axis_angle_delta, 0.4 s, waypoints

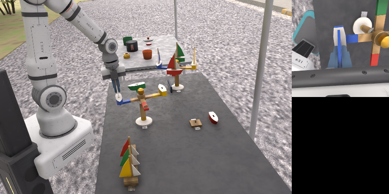R 358 -104 215, 3 -4 -100, 70 -71 5, 5. Base. Camera -477 -873 737, 72 52 -46, 55 -83 -9

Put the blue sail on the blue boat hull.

position: 0.0 0.0 -1.0; rotation: -0.83 -0.55 -0.04 0.5; gripper: 0.0
base: 0.0 0.0 0.0
